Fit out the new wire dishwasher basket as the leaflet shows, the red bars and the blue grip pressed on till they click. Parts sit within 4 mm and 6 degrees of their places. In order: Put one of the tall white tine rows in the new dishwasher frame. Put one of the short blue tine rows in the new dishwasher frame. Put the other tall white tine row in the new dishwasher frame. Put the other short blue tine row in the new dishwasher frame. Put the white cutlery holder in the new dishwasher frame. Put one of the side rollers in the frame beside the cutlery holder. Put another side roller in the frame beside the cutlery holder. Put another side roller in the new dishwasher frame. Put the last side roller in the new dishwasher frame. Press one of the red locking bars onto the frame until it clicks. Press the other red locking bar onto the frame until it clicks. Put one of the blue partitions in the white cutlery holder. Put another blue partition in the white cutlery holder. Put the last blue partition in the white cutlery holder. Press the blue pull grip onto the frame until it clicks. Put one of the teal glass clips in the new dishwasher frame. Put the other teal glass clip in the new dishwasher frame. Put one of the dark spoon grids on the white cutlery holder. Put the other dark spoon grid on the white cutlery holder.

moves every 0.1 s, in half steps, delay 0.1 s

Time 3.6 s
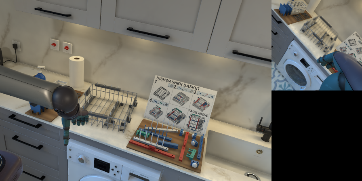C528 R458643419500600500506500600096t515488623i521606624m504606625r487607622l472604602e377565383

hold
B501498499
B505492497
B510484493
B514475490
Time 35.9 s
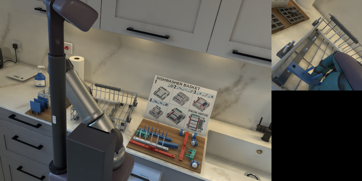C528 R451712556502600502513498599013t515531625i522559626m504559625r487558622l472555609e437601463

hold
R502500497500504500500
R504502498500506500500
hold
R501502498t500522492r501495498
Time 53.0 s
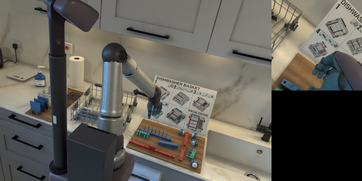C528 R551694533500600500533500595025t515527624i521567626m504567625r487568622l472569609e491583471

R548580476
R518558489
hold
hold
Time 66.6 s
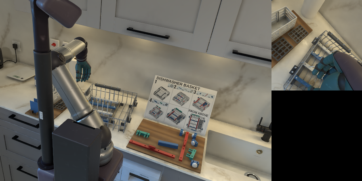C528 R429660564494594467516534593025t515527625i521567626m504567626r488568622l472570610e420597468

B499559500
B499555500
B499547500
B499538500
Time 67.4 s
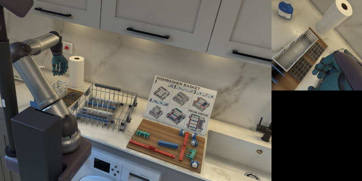C528 R397661574494594467516534593025t515527625i521567626m504567626r488568622l472570610e392596477

hold
hold
hold
hold
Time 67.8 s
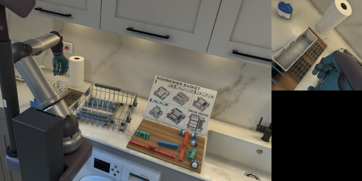C528 R398661574494594467516534593025t515527625i521567626m504567626r488568622l472570610e392597477

hold
hold
Rt499498500i500503501m500501500
Rt499488501i501514502m500509501r500492496l501497499
Rt499475501i501524501m501522502r501480482l504483492
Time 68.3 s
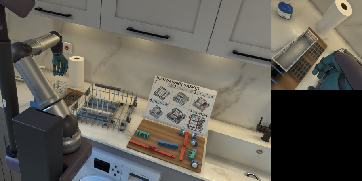C528 R398660574494594467516534593028t515525625i521569626m504567626r488567622l472570610e392596477

Rt500467498i502531498m502532500r502473462l507470474
Rt501473497m502529499r502481456l506474458
Ri501514497m501518498r501494466l501489462
Rr500500486l500500479
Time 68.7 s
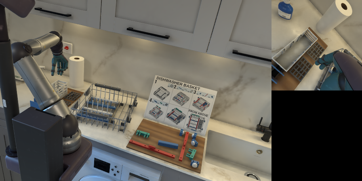C528 R397660574494594467516534593096t515489623i523603625m506604626r490539572l479537568e392596477

Rr500500497l500501495
Rr500500498l501500498
R501500498500498500500t500504501i500495501m500495499r500501497l500500498
R496506505502488501500t500508502i500498501m500498500
R492516514503476502500t500504501i500497501m500497500
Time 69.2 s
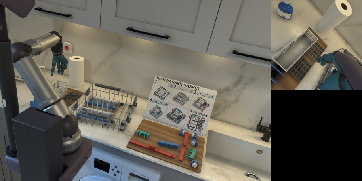C528 R397661574494594467515534593096t515490624i523603625m506603625r490540567l479539560e392596477

R483530527504458505500m500498500
R478540536505442506500
R475548544507432508500
R473550547507428510500e527512562
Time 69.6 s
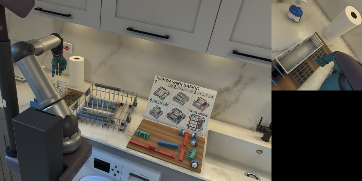C528 R395666579500595467492532594093t515493624i523602626m506601625r490540566l478539560e395596483

R473550547507426510500e527518567
R473550547510426510500e526524569
R474552545511426508500e528526570
R474552545514426508500e527530567
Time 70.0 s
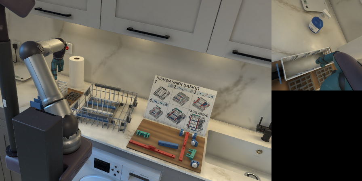C528 R390675588509596474448527581093t515493624i523602626m506601625r490540566l478539560e400600494

R474552545514426508500e528536570
R474552545514426508500e528542570
R475552544514428508500e527550572
R476554542514430508500
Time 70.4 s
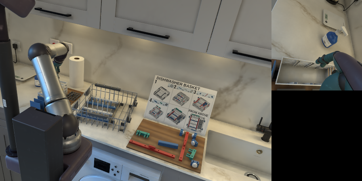C528 R386683596514598484422520559093t515493624i523602626m506601625r490540566l478539560e404606506

R481558533512444507500
R487560521508462506500
R494544508505480504500
R499524502
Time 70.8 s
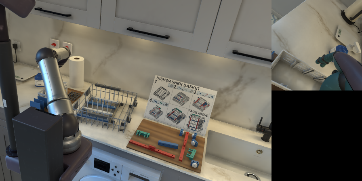C528 R383694602513599494407514533093t515493624i523602626m506601625r490540566l478539560e407613514

hold
hold
hold
R501512498
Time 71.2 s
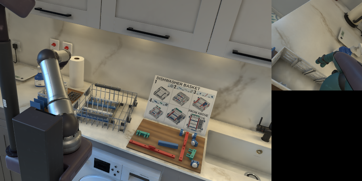C528 R383695602513599495406514532093t515493624i523602626m506601625r490540566l478539560e407614515

R500526497
R500536497
R501536496
R502530497
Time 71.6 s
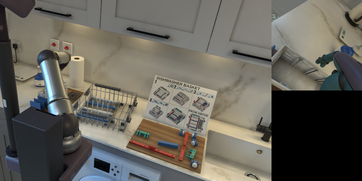C528 R382700602513599495406514532093t515493624i523602626m506601625r490540566l478539560e407616516

R502524497
hold
hold
hold
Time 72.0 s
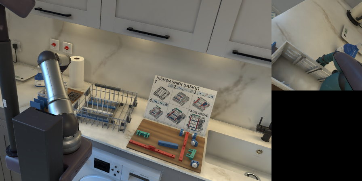C528 R383703602513599495406514532093t515493624i523602626m506601625r490540566l478539560e407617517

Rt500505500i500496500m500494500
hold
Rt500505500i500497499m500495500
Rt499504500i500497500m500495501
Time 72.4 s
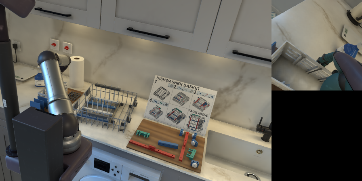C528 R383703602513599495406514532083t516498624i523597626m506596625r490540566l478539560e407617517

Rt499505500i500496500m500495500
Rt499500500i500495500m500495500
Rt500499500m501500500
Rt500501500i500501500
Rt500512501i500498501m500496500r500501499l501500499
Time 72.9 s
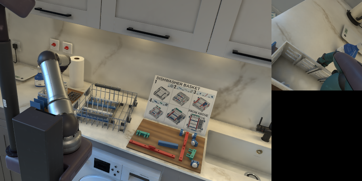C528 R383703602513599495406514532079t515499624i523593625m507593626r490540566l478539560e407617517

Rt501521501i500492501m500491500r500500497l501500497
Rt501525500i499488501m500487499
R500488497i499488500r500500497l501500497
R500476497m500487498r500500497l501500497
R501464496r500500497e494492491
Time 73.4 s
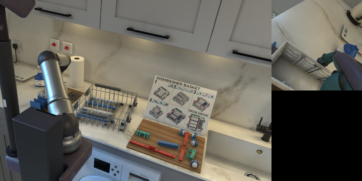C528 R383703602513599495406514532075t515502625i524592626m506592626r490540563l479539556e407616516

R502458497r500500497l500500498
R502466497m500488499r500501497l500500498
hold
Rm501488499r500501498l500501498
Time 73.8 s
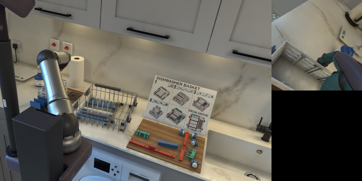C528 R382697602513599495406514532074t515502625i524592626m505592625r490540559l479539553e406615515

hold
hold
R502472497t500523499r500501499l500501499
R504444495
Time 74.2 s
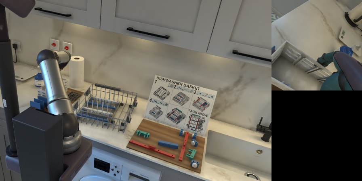C528 R383696602513599495406514532074t515502625i524592626m506592625r490541557l479540552e407614515

R514406495
R530384490r499501499l500501499
R559380484500498500500e528454476
R588394478e536452474
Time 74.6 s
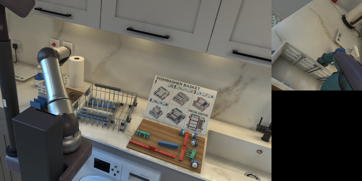C528 R385683602513599496406514532074t515503625i524592626m506592625r490542556l478541551e410608511

R620426472500496500500e544454478
R644454467500496500500e553456482
R660476461500496500500e558462485
R664488459500494500500e560470489
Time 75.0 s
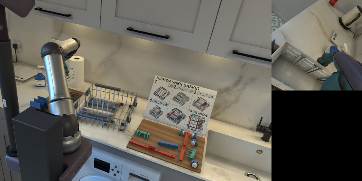C528 R404671598513599496406514530074t515503625i524592626m506592625r490542556l478542551e418600508

R667494459e561478495
R667496459500494500500e560484502
R668496460e562488506
R667498459500496500500e563494512
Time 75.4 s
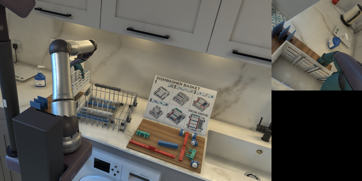C528 R431670591513599497405513527074t515503625i524592626m506592625r490542556l478542551e428597507

R666498461500496500500e565500516
R667498459500496500500e569506518
R667498459498496499500e573512522
R668498460498496499500e577520524
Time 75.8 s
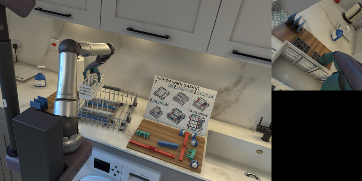C528 R458670586513599497404513525074t515503625i524592626m506592625r490542556l478542551e439597509

R668500460500494500500e581526528
R666504461t502522499i497488500r500501500
R660526461500496500500
R646552464500496500500
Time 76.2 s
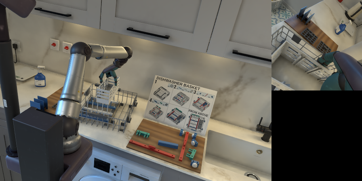C528 R488672579513599497403513522075t515502625i523592625m506592625r490543556l478542551e452601513

R617588469e573556536
R583612479e554558538
R547612487e532552534
R520594493
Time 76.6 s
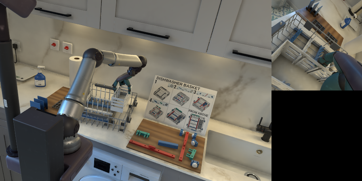C528 R504685575512599497403513521074t516502625i523591625m506592625r490543556l478542551e462610519

R506558495
R501528496t500523499i499490501m501488499
hold
R500500497500500500500
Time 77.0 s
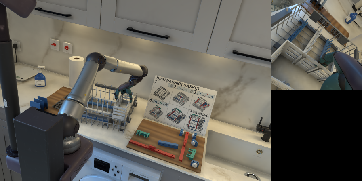C528 R505695575513599497403513521074t516503625i523592625m506592625r490543556l478542551e463612520

hold
hold
hold
R500500497503500500500
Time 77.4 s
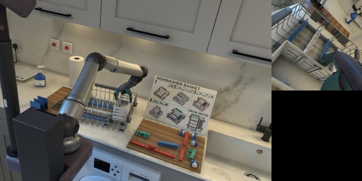C528 R505695575513599497403513521074t515503625i523592626m506592625r490543556l478542551e463612520

R500504497
R500512497504500501500
R500516497t500522499i499488500
R501514496
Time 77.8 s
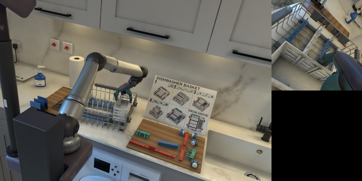C528 R505697575513599499403513521074t515503624i523592626m506592625r490543556l478542551e463612520

hold
hold
hold
hold
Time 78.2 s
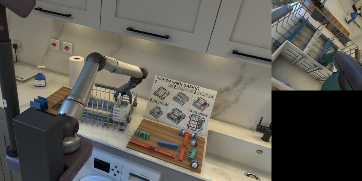C528 R505698575513599499403512521074t513503624i523591625m506592625r490543556l478542551e463613520

hold
R499488494
R501480496
R501480496t503522500
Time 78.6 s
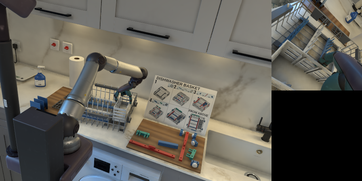C528 R505697575513599499403512521074t514503624i523591625m506592625r490543556l478542551e463612520

hold
hold
hold
hold
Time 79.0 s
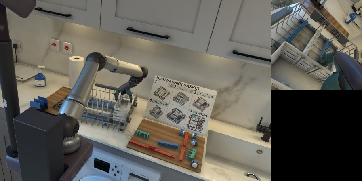C528 R505696575512599499403512521074t515502624i523592625m507591626r490543556l478542551e463612520

R498498499499502502500
R498500499495504504500
hold
R498502499
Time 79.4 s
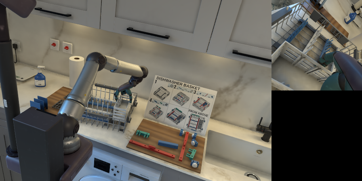C528 R505696575511599498403512522074t515502624i523592625m507591626r490543556l478542551e464612520

R500506500
R500512497
R501512498
hold
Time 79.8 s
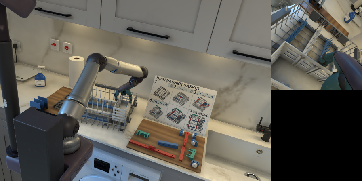C528 R505697575511599497403511522074t515502624i523592625m507591625r490543556l478542551e464613521

hold
R500500500
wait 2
R500488500
R500480500
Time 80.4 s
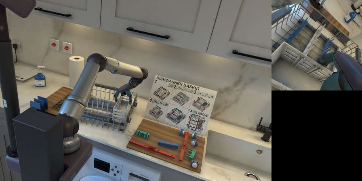C528 R505698575511599497403511522074t516502625i524592625m507591625r490543556l478542551e464613521

R500480500
R500486497
hold
hold
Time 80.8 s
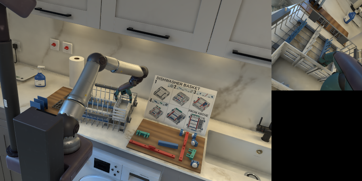C528 R505696575511599497403511522074t515502624i524592625m507591625r490543556l478542551e464612520

hold
hold
hold
R500500497497502500500t500523499
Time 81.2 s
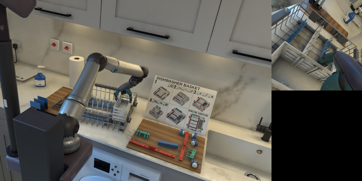C528 R505696575511599497403511522074t515502624i524592625m507591625r490543556l478542551e464612520

R501502498
R501510498
R501514498497500500500
R500512497
